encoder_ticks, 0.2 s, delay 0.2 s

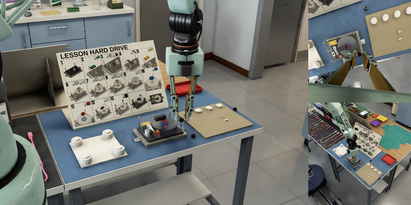R joints -7 54 105 0 20 144, 787 99 88, 0 0 -100, 69 -73 0, 26. Torso joints 288. Base. Camera -110 -517 665, 69 57 -44, 64 -77 0
1963,2668,3242,2049,2280,3688,26,288,0,0,2048

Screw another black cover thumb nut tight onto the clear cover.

1970,2645,3241,2046,2305,3515,26,288,0,0,2048
